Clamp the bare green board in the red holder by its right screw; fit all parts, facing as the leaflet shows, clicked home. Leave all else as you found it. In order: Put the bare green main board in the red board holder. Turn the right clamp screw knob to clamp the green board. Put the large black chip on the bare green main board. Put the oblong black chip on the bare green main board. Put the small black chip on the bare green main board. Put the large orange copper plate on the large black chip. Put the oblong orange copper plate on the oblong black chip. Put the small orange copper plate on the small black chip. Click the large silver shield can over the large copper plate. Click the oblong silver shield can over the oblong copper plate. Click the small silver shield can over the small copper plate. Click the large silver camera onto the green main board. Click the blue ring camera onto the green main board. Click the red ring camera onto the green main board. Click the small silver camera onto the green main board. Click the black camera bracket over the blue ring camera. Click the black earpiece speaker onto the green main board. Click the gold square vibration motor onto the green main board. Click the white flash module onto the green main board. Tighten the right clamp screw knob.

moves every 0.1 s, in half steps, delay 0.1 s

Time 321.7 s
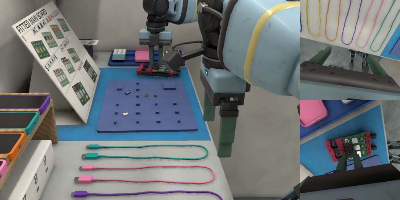C524 R507599541500600500599500484019e575558575 L533577375500600501495499600110e565538307

R499506502
R500506500
R500506500
hold
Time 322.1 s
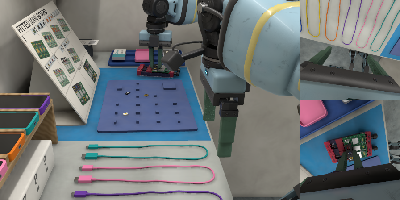C524 R507600541500600500599500484019e575558575 L533577375500600501495499600110e565538307

R500502500
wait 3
R500502500500500500505
hold
hold
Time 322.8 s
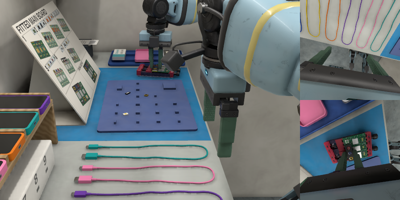C524 R507600541500600500599500484020e576558575 L533577375500600501495499600110e565538307

hold
R500498500500500500508
R500488500
R500480500
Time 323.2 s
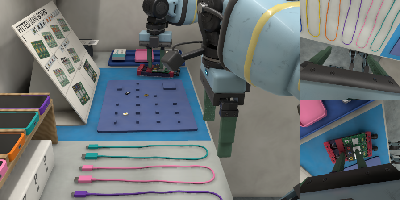C524 R507600541500600500599500484032e576558575 L533577375500600501495499600110e565538307

R500484500
hold
hold
R500500500
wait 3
R500500500500500500481
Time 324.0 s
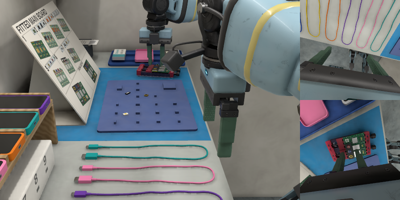C524 R507598541500600500599500484032e575557575 L533577375500600501495499600110e565538307

hold
hold
hold
R500504500
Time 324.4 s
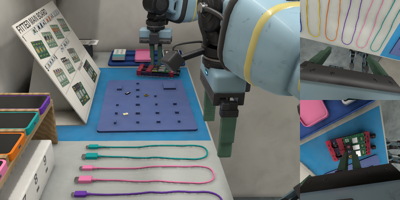C524 R507598541500600500599500484013e575557575 L533577375500600501495499600110e565538307

R500508500e500494500
R500512500
R500512500
R500512500
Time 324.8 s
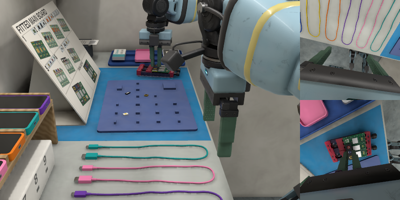C524 R507600541500600500599500484013e575557575 L533577375500600501495499600110e565538307

R500510500
R500514500
R500520500
R502524501
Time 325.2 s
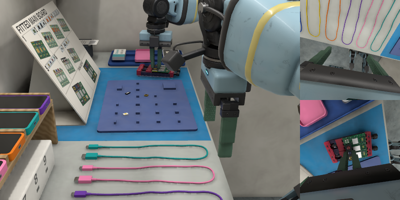C524 R507600541499600500599501484013e576557575 L533577375500600501495499600110e565538307

hold
R500522500500500497500
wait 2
R500506503
R500490503500500497520
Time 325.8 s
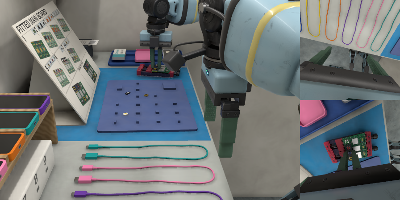C524 R507600541499600500599501483013e576557575 L533577375500600501495499600110e565538307

R501480508
R503476510
R502486507
hold
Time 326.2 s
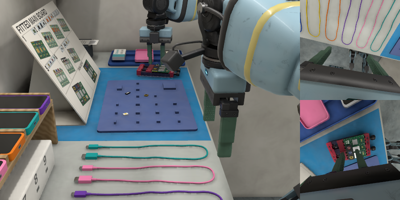C524 R508597543500600500599500484033e576557575 L533577375500600501495499600110e565538307

R499500502
hold
hold
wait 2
R487500472500482500509
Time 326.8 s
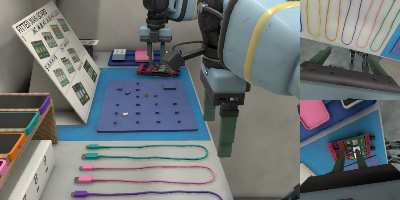C524 R507597543500600500599500484033e576556575 L533577375500600501495499600110e565538307

R472500442500462500500
R458498418500446500500
R451498407500436500500e425504456
R449500400498432499500e420500446
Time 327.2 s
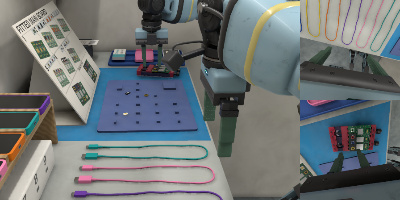C524 R502597533500600500600500508042e567558571 L533577375500600501495499600110e565538307

R450500399498432499500
R451500402499436502500
R454498407499438502500
R460500419500446500500
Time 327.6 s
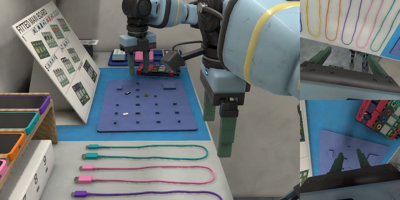C524 R492596511500600500583500555042e550558558 L533577375500600501495499600110e565538307

R467504433500456500500
R476512453499472502500
R485518470499484502500
R494514488
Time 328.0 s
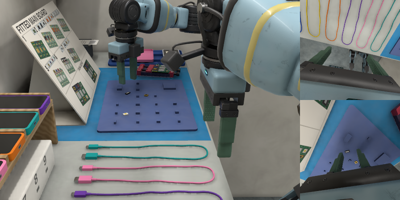C524 R484597496500600500561500579042e541559546 L533577375500600501495499600110e565538307

R498504496
R500500500500500500500
hold
R500500500
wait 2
R504516495500502500482
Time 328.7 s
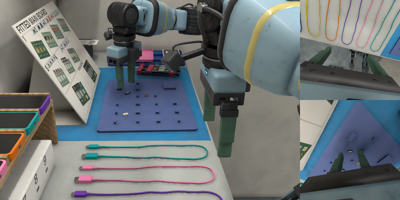C524 R483599494500600500558500581042e540560545 L533577375500600501495499600110e565538307

R509534492500504500500e503510502
R508536493e503512502
R502524497e503508502
R500514500
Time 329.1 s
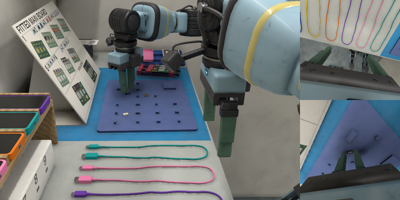C524 R485604493500600500560500580024e540561545 L533577375500600501495499600110e565538307

hold
hold
hold
R500500500500500500497
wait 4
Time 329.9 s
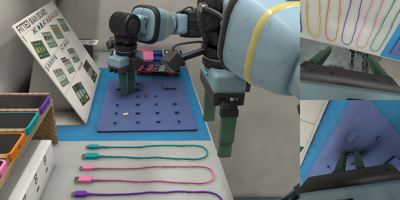C524 R485606493500600500560500580024e540562545 L533577375500600501495499600110e565538307

hold
R500500500500500500497
hold
R500500500500500500497
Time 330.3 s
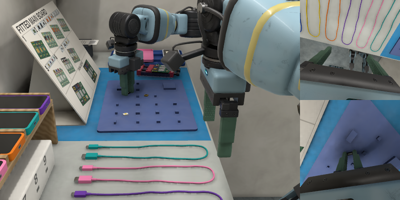C524 R485606493500600500560500580017e540562545 L533577375500600501495499600110e565538307

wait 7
R500496500
R500492500
R500488500
R500486500
R500490500
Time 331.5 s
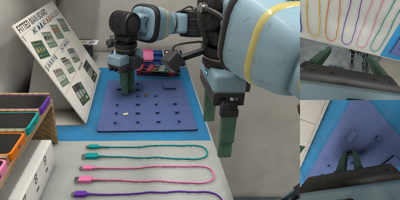C524 R485604493500600500560500580017e540562545 L533577375500600501495499600110e565538307

R500496500
hold
hold
R512478514500498500500
R525460533500494500500
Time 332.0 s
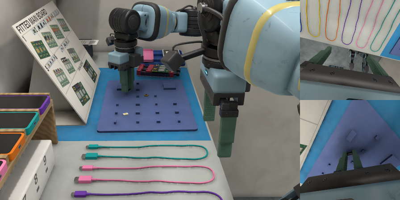C524 R485603493500600500560500580017e540561545 L533577375500600501495499600110e565538307

R547468560500484500500
R563488581498472499500
R572496593498468499500
R572500593498468499500
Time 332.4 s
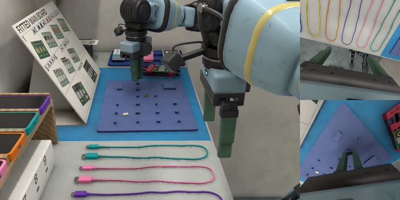C524 R492597503500600500553500585017e549559557 L533577375500600501495499600110e565538307

R570500592500468500500
R569500586501470498500
R561500577500474497500
R550504566500478497500
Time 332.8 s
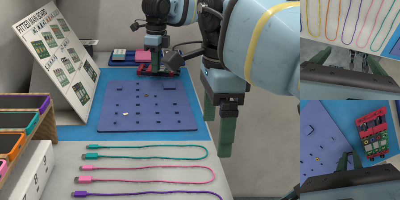C524 R509597525499600500528500596017e569558572 L533577375500600501495499600110e565538307

R535510546500486500500
R522514530500492500500
R512512514
hold
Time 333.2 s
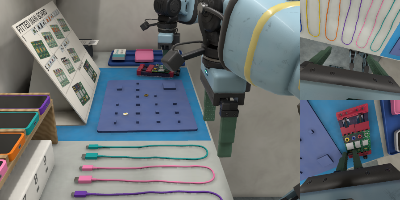C524 R517599536500600500517500599017e581557577 L533577375500600501495499600110e565538307

hold
hold
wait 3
R500502500
R497504500
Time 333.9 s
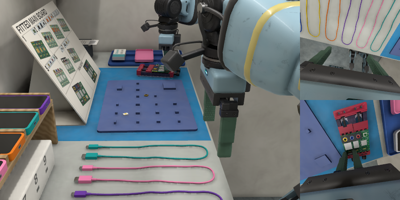C524 R517600536500600500517500599017e582557577 L533577375500600501495499600110e565538307

R497506500500502500500
R500506500
R503506500
hold
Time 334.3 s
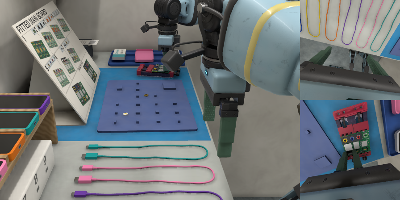C524 R517601536500600500517500598017e582557577 L533577375500600501495499600110e565538307

R500502500
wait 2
R500502500500500500496
R500502500500500500510
R500502500500500500505
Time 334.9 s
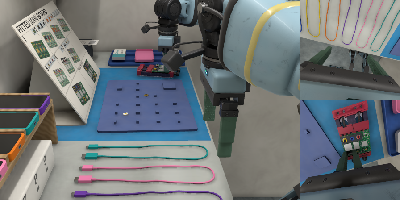C524 R517601536500600500517500598017e582557577 L533577375500600501495499600110e565538307

R500500500
hold
R500498500500500500508
R500488500
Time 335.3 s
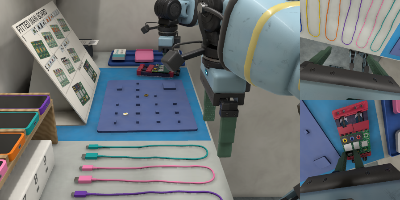C524 R517601536500600500517500598022e582557577 L533577375500600501495499600110e565538307

R500480500
R500484500
hold
hold
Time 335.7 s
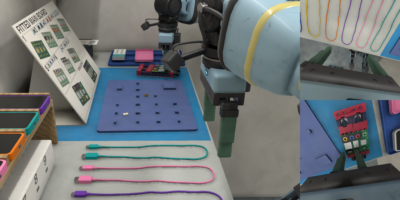C524 R517598536500600500517500598030e581556577 L533577375500600501495499600110e565538307

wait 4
R500500500500500500470
hold
hold
hold
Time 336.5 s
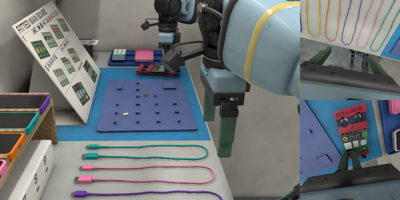C524 R517598536500600500517500598013e581556577 L533577375500600501495499600110e565538307

hold
hold
R500502500
R497506500
R497510500
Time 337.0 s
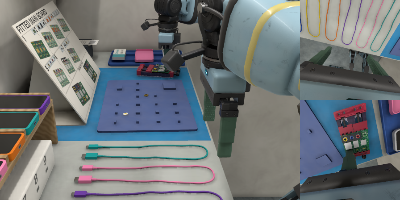C524 R517599536500600500517500598000e581556577 L533577375500600501495499600110e565538307

R500512500
R500510500
R500510500
R500512500
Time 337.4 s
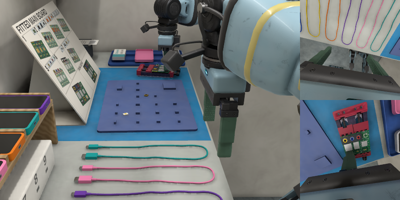C524 R517601536500600500517500598000e581557577 L533577375500600501495499600110e565538307

R500520500
R500522500
hold
R500522500
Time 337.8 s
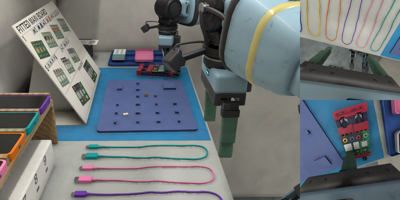C524 R517601536499600500518500598000e582557577 L533577375500600501495499600110e565538307

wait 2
R500506500
R497492500500500497520e497494500
R492482501e491490498
R489476501
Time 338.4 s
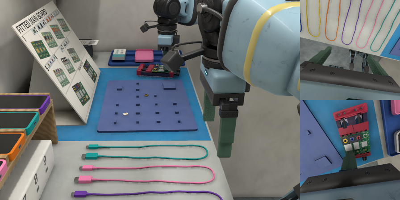C524 R517600536500600500517500598000e581557577 L533577375500600501495499600110e565538307

R494484501
hold
hold
hold
hold
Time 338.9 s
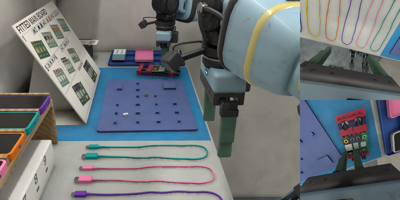C524 R515597536500600500518500598020e580556577 L533577375500600501495499600110e565538307

hold
hold
R500500500500500500480
hold
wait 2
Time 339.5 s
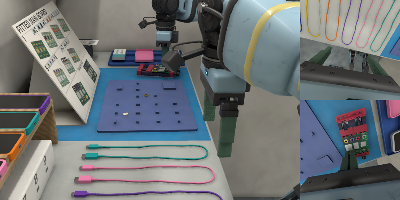C524 R515597536500600500518500598000e580556577 L533577375500600501495499600110e565538307

R503506500
R510514497
R510518497
R506516499
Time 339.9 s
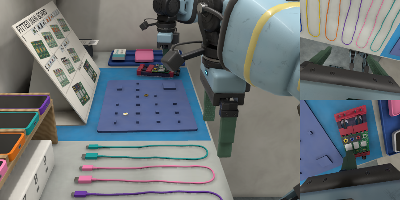C524 R516598536500600500518500598000e581556577 L533577375500600501495499600110e565538307

R503512500
R500512500
R500514500
R500522500
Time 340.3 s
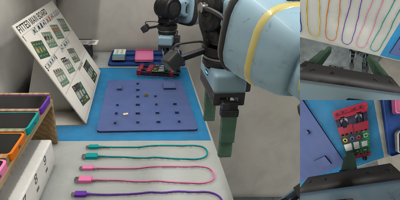C524 R517601536500600500518500598000e581556577 L533577375500600501495499600110e565538307

R500526500
hold
hold
hold
R499506502
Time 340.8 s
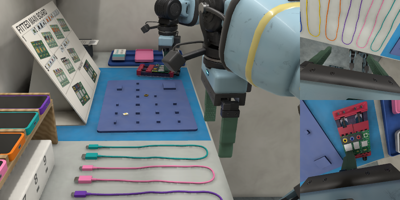C524 R517601536499600500518500598000e582556577 L533577375500600501495499600110e565538307

R497490500498498499520
R492480501
R489476501
R492484501
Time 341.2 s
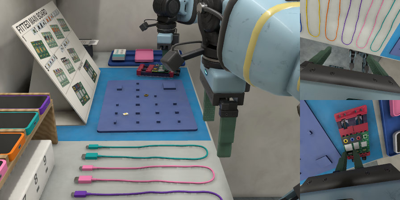C524 R516598536500600500517500599020e581556577 L533577375500600501495499600110e565538307

hold
hold
hold
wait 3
R488500467500504500514
